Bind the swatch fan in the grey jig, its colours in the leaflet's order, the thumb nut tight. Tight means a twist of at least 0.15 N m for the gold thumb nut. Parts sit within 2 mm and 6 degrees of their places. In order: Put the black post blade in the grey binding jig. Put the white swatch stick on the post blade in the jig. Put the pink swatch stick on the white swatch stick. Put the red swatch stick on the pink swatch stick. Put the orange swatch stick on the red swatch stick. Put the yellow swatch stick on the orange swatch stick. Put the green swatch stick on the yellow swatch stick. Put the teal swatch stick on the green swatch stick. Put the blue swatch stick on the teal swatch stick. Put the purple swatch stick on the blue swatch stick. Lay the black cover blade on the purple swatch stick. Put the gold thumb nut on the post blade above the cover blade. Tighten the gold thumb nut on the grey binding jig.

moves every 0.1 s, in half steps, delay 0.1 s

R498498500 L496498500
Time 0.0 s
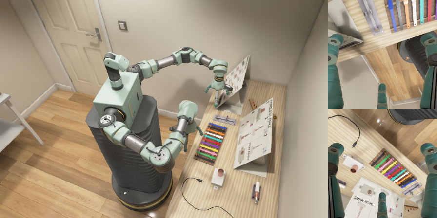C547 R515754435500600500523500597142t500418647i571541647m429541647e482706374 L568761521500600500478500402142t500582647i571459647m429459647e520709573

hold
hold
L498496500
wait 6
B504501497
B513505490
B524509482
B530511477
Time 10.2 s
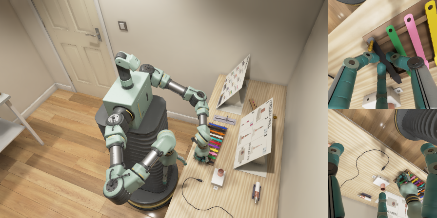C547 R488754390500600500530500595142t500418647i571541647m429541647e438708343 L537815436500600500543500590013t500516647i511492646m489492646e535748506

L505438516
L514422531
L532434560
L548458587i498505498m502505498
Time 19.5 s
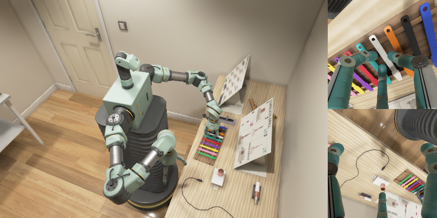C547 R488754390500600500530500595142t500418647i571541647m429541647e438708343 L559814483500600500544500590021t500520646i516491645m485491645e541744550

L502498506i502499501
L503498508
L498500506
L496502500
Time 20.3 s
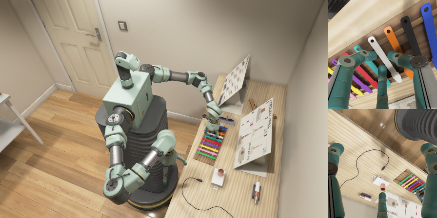C547 R488754390500600500530500595142t500418647i571541647m429541647e438708343 L559815483500600500544500590024t500520647i517490646m482490647e540745550

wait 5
L498498504
hold
hold
Lt500494500i496502500m505503500
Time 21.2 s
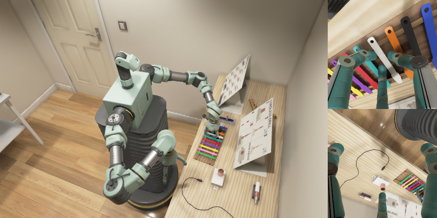C547 R488754390500600500530500595142t500418647i571541647m429541647e438708343 L559815483500600500544500590024t500520647i517490646m482490647e540745550

hold
Lt500494500i496502500
Lt500500499i496503500m500500499
Li495503500
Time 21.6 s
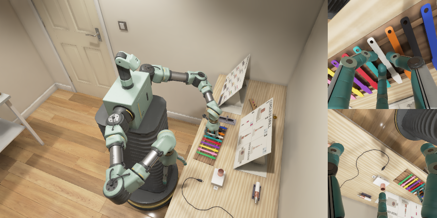C547 R488754390500600500530500595142t500418647i571541647m429541647e438708343 L559815483500600500544500590018t500516648i515491647m486491647e540745550

Li495504499
Lt500497499i498502499m502502499
Lt500494498i498502498m504503498
L498490502i499502498
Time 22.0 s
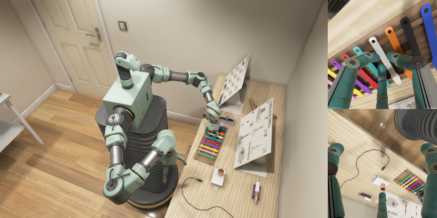C547 R488754390500600500530500595142t500418647i571541647m429541647e438708343 L559815483500600500544500590016t500517647i512492647m485491646e540745550

L498476502m503502499
L502454504t500496499
L507432512498498500500
L518428531
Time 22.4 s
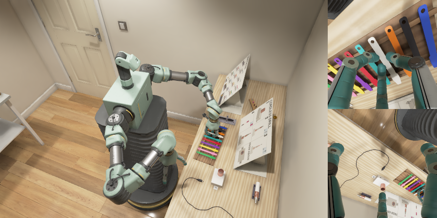C547 R488754390500600500530500595142t500418647i571541647m429541647e438708343 L559812484500600500544500590015t500516647i512492646m487491646e541743551

L534442558500496500500i499504499m501503499
L552464581500496500500
L561482594500494500500
L563494598500494500500
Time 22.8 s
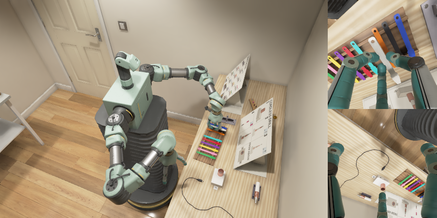C547 R488754390500600500530500595142t500418647i571541647m429541647e438708343 L566801494500600500542500591015t500516647i512492646m487491646e541735561

L563498598
L561500594500496500500
L558502588500496500500
L547512573
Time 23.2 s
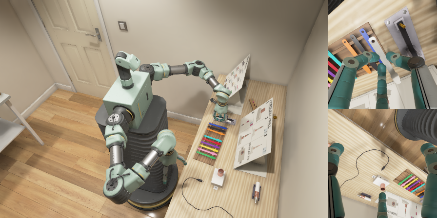C547 R489754390500600500530500595142t500418647i571541647m429541647e438708343 L577801509500600500539500592015t500517647i512493646m487491646e539734568

L529522550
L514524525
L505514510
hold
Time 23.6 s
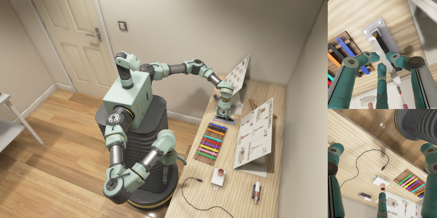C547 R489754390500600500530500595142t500418647i571541647m429541647e438708343 L583805519500600500538501592015t500517647i512493646m487491646e537734571

hold
hold
L498502502500494500500
L498506502500490500500
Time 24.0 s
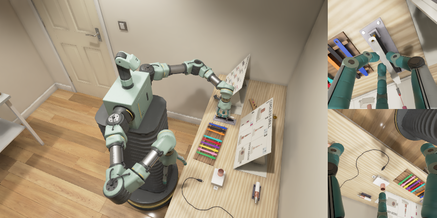C547 R488754390500600500530500595142t500418647i571541647m429541647e438708343 L584806519500600500538500593015t500517647i512493646m487491646e537735571

L498510500500490500500
L498508500
L498504500
hold
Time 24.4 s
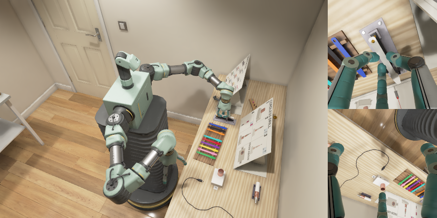C547 R489754390500600500530500595142t500418647i571541647m429541647e438708343 L584807519500600500534500594015t500517647i512493646m487491646e537736571

hold
L498508502
L498520502
L498528502
L498528500
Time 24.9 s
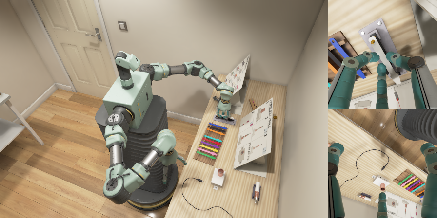C547 R488754390500600500530500595142t500418647i571541647m429541647e438708343 L584809519500600500534500594015t500517647i512493646m487491646e537737571

L498520500
L500512500
hold
hold
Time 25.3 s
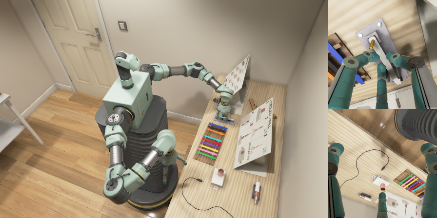C547 R489754390500600500530500595142t500418647i571541647m429541647e438708343 L584813519500600500534500594015t500517647i512493646m487491646e537739570

hold
Lt500498499i499501500m500502500
Lt500499500i500500501m501500500
Lt500502500i501499500m499499500
Lt500503500i503499500m497499500
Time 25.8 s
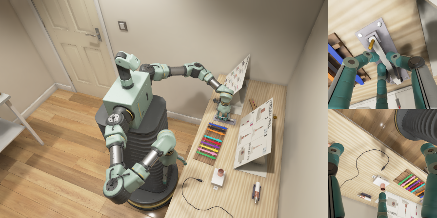C547 R488754390500600500530500595142t500418647i571541647m429541647e438708343 L584814519500600500534500594016t500517648i513492647m488490646e537740569

Lt500504500i504498499m495498500
Lt500505499i505498499m494498500
Lt500503500i504498500m493498501
L498498500t500501499m493499501
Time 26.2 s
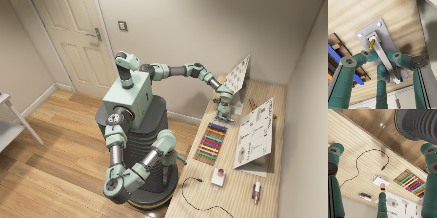C547 R489754390500600500530500595142t500418647i571541647m429541647e438708343 L584814519500600500534500594023t500521647i516490646m485489646e537740569

L498490500m494500501
L498474502m495500500
L496448498m496501501
L491422493
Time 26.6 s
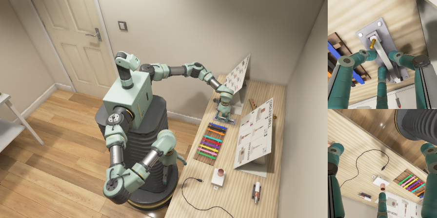C547 R489754390500600500530500595142t500418647i571541647m429541647e438708343 L584813519500600500534500594029t500522647i518489647m479487647e537739570

L480420469
L460446437500502500500m501502500
L444476408m505501499
L437494394500504500500
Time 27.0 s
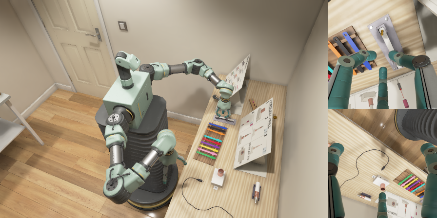C547 R488754390500600500530500595142t500418647i571541647m429541647e438708343 L579800512500600500534500594030t500522646i518489647m477488647e539733568

L434500392500506500500
L434504392500506500500
L435504392500506500500
L435502392500506500500
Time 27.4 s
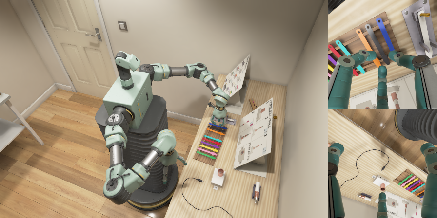C547 R489754390500600500530500595142t500418647i571541647m429541647e438708343 L570800495500600500537500593028t500522646i518489647m481489646e541735559

L435502392500506500500
L435502394498506500500
L435502394498506500500
L435502394498506500500
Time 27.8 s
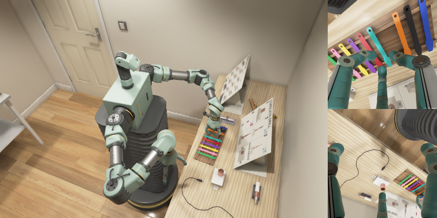C547 R488754390500600500530500595142t500418647i571541647m429541647e438708343 L558801475500600500540499592028t500522646i518489647m481489646e543737544

L437510398500506500500
L441522406
L453534427
L471540456
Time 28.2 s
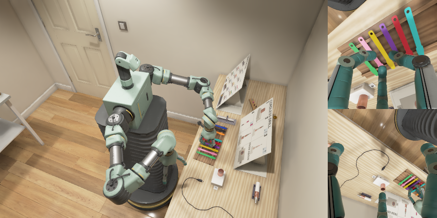C547 R488754390500600500530500595142t500418647i571541647m429541647e438708343 L547803456500600501543499590028t500522646i518489647m481489646e542740526

L487534483
L496520498
L498506502
hold
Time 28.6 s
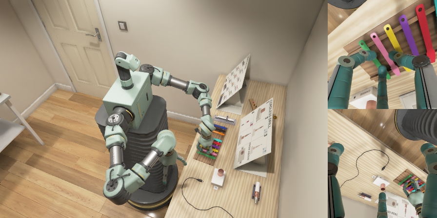C547 R488754390500600500530500595142t500418647i571541647m429541647e438708343 L544810450500600500543500590028t500522646i518489647m481489646e540745520

hold
L498508502
L498518502t500497499i495503498m504503498
L498520504t500498500i499501500m502501500
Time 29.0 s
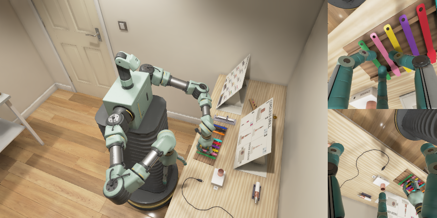C547 R488754390500600500530500595142t500418647i571541647m429541647e438708343 L544810450500600500543500590028t500522646i518489647m481489646e540745520

L498514502t500496499i495503498m504503498
L498506502t500493497i491505496m509505496
L498502500t500501501i502499501m499499501
L496498496m497498502
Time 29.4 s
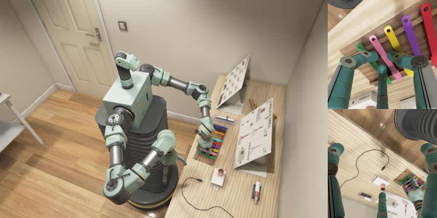C547 R488754390500600500530500595142t500418647i571541647m429541647e438708343 L543814450500600500543500590013t500516645i511493644m487493644e539747520

L496498496t500504502
hold
L500502504
L500504506
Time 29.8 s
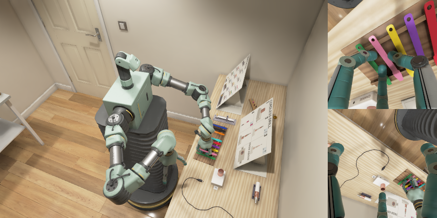C547 R488754390500600500530500595142t500418647i571541647m429541647e438708343 L543814449500600500543500590024t500520647i517490647m483490646e539747519

L500504506
L498502504
hold
hold
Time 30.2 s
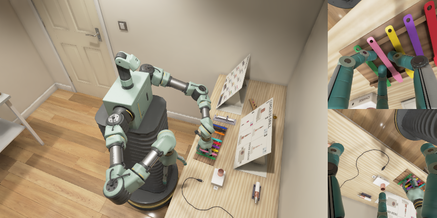C547 R488754390500600500530500595142t500418647i571541647m429541647e438708343 L543815450500600500543500590024t500520647i517490647m483490646e539748520

hold
Lt500496500i496502500m503502500
Lt500495500i495503500m504502500
Lt500495500
Lt500500499i495503500m504502500
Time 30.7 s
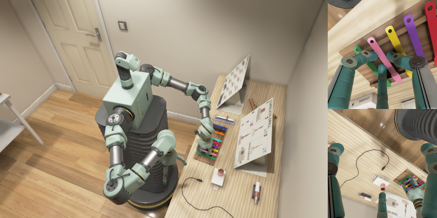C547 R488754390500600500530500595142t500418647i571541647m429541647e438708343 L543815450500600500543500590019t500517647i515491647m485491647e538748520

Lt500501499i495504499m499500500
Lt500496499i496503498m502502499
L498496502t500494499i498502498
L498482502i500501499m503502499
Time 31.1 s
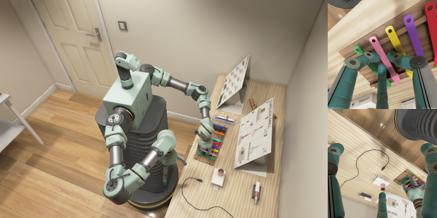C547 R488754390500600500530500595142t500418647i571541647m429541647e438708343 L543815450500600500543500590015t500517647i511493647m486491646e538748520

L500464504t500496498
L505438512i500503499m502503499
L514422525
L528432554
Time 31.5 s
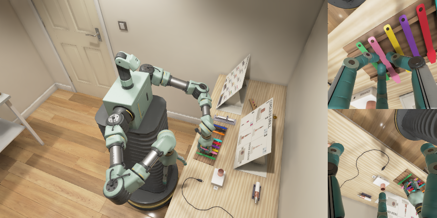C547 R488754390500600500530500595142t500418647i571541647m429541647e438708343 L544808451500600500543500590015t500516647i512492646m487491646e540745520

L544456581
L555480600500498502500
L559492606500496502500m500504499
L560496608
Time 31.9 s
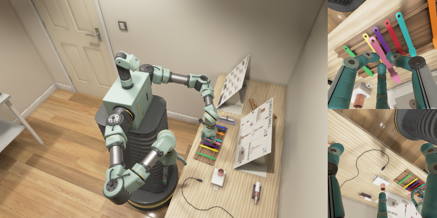C547 R488754390500600500530500595142t500418647i571541647m429541647e438708343 L552801464500600500543500590015t500517647i512492646m487491646e543738532

L559496606500496500500
L559496606
L559498606500496500500
L560498608
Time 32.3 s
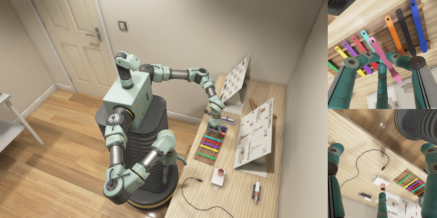C547 R488754390500600500530500595142t500418647i571541647m429541647e438708343 L563801483500600500541500591015t500517647i512492646m487492646e543736549

L560498608
L560498608500496498500
L559498606
L557502602
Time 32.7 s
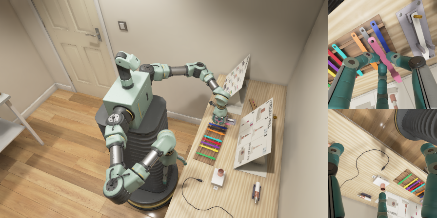C547 R489754390500600500530500595142t500418647i571541647m429541647e438708343 L574801502500600500539500592015t500517647i512492646m487492646e540734563

L550506593502498500500
L537516570
L521524545
L509520521
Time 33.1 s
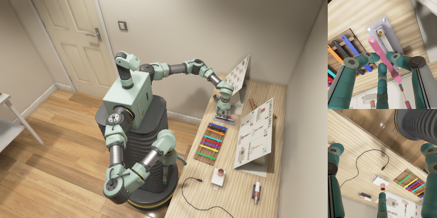C547 R489754390500600500530500595142t500418647i571541647m429541647e438708343 L583803517500600500538500593015t500517647i512492646m487492646e538733570

hold
hold
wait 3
L498500500
L500502500
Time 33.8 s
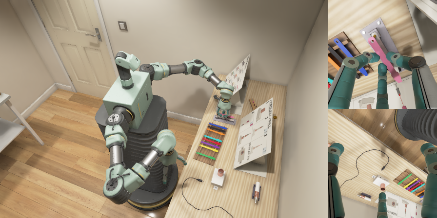C547 R489754390500600500530500595142t500418647i571541647m429541647e438708343 L584805519500600501538499593015t500517647i512492646m487492646e537734571

L500506500498498500500
L498506500
L498508500
L498508500
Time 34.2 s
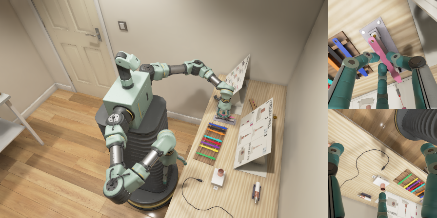C547 R489754390500600500530500595142t500418647i571541647m429541647e438708343 L584806519500600500537500593015t500517647i512492646m487492646e537735571

hold
hold
hold
L498506502
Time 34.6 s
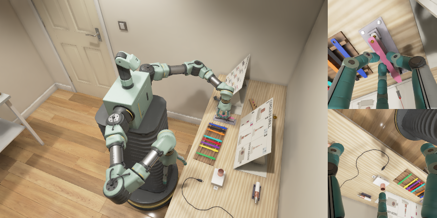C547 R489754390500600500530500595142t500418647i571541647m429541647e438708343 L584808519500600500537500593015t500517647i511492646m487492646e537736571

L496516502
L496524502
L498524500
L500518500i498502499m502501499
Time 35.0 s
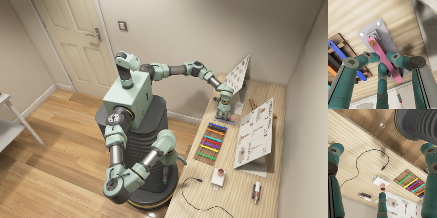C547 R489754390500600500530500595142t500418647i571541647m429541647e438708343 L584811519500600500537500593015t500517647i511492646m487492646e537737570

L500510500
hold
L498500500
hold
hold
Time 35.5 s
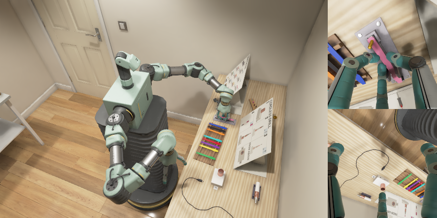C547 R488754390500600500530500595142t500418647i571541647m429541647e438708343 L584813519500600500537500593014t500517647i511492646m487492646e537739569

hold
Lt500497499i499502499m501502499
Lt500499500i500501500m500501500
Lt500501500i501500500m499500500
Lt500502500i502499500m498499500
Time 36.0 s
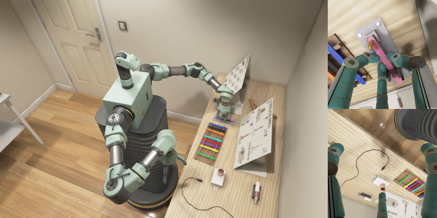C547 R489754390500600500530500595142t500418647i571541647m429541647e438708343 L584813519500600500537500593014t500518647i511492646m487492646e537739569

L498498500t500503499i503498500m496498500
Lt500504500i504498500m496497500
Lt500503500i504498500m497498500
Lt500501500i504498500m498499500
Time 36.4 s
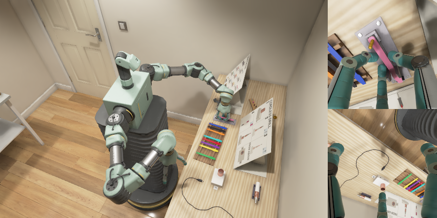C547 R489754390500600500530500595142t500418647i571541647m429541647e438708343 L584813519500600500537500593023t500522647i515490646m484490646e537739569

L498494502i504499501m498500501
L498480502
L496462500
L491436493i501500500
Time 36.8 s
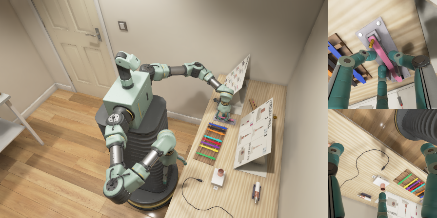C547 R489754390500600500530500595142t500418647i571541647m429541647e438708343 L584812519500600500537500593026t500522647i518489647m482489647e537739570

L485420479
L467436450
L446466419500502500500
L435492400500504500500
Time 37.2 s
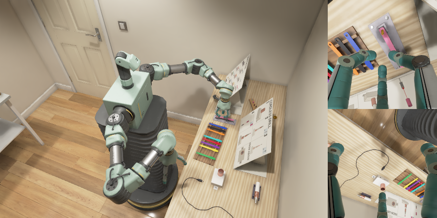C547 R488754390500600500530500595142t500418647i571541647m429541647e438708343 L579800511500600500537500593027t500522647i519489647m482489647e539733569

L431502394500504500500
L431504394500504500500
L429504395500504500500
L431504394500504500500
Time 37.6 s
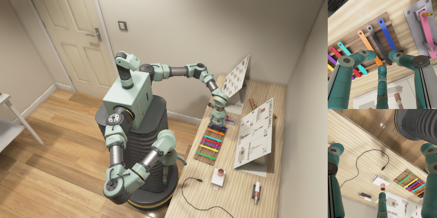C547 R489754390500600500530500595142t500418647i571541647m429541647e438708343 L567801492500600500540500592027t500522647i519489647m482489647e541735557

L431506396500504502500
L435518402500504502500
L444530416500504500500
L460540443
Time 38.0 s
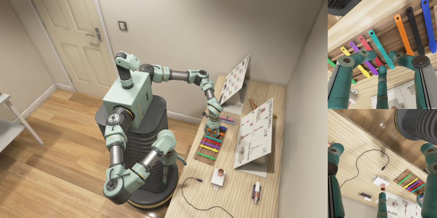C547 R488754390500600500530500595142t500418647i571541647m429541647e438708343 L557803476500600501542500591027t500522647i519489647m482489647e543738546

L478540469
L491528491498500500500
hold
hold
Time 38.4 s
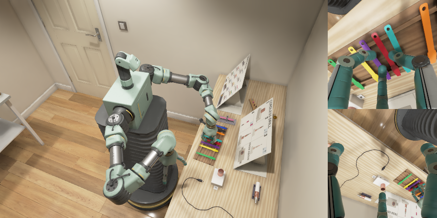C547 R488754390500600500530500595142t500418647i571541647m429541647e438708343 L553810469500600501542500591027t500522647i519489647m482489647e542743539

hold
hold
L498508502500502500500t500497499i497502499m503502499
L498518502t500494498i493504497m508504497
L498520504t500498499i497502499m503502499
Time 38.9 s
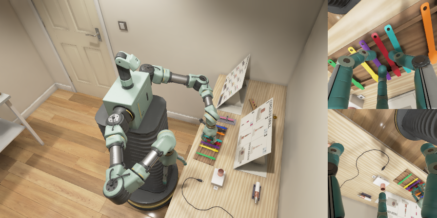C547 R488754390500600500530500595142t500418647i571541647m429541647e438708343 L553810469500600500542500591026t500521646i518489647m482490647e542744539

L500514504t500501501i501499501m498499501
L500506504
L500502504m497498501
L501498508
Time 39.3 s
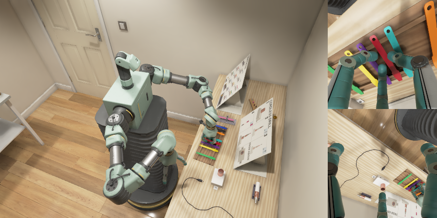C547 R488754390500600500530500595142t500418647i571541647m429541647e438708343 L553814470500600500543500590022t500520646i516490646m484491646e541746539

L503498510
L500500506
L498502500
L496504498
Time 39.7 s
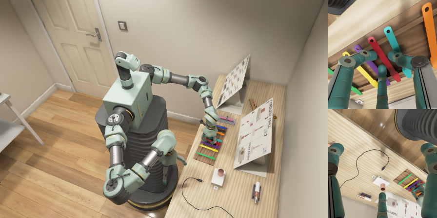C547 R488754390500600500530500595142t500418647i571541647m429541647e438708343 L553814471500600500543500590024t500520647i517490647m483490647e541746539

L498504500
hold
hold
hold
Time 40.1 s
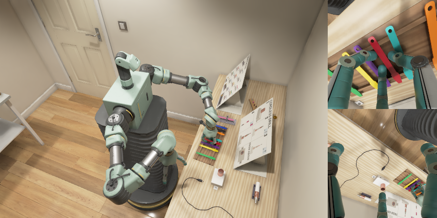C547 R488754390500600500530500595142t500418647i571541647m429541647e438708343 L553815470500600500543500590024t500520647i517490647m483490647e541746539

Lt500495500i496502500m504502500
L498498502i496503500
Lt500494500i495503500m504503500
Lt500499500i499501500m505503500
hold
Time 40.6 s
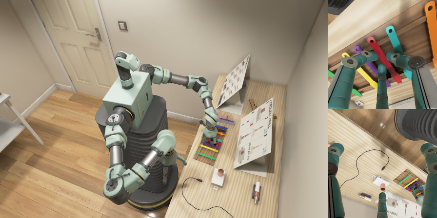C547 R488754390500600500530500595142t500418647i571541647m429541647e438708343 L553815470500600500543500590018t500517647i514491647m485491647e541747539

Lt500500499m505504499
Lt500497499i498502499m502502499
Lt500494498i495503498m504503498
L498496502m503503498
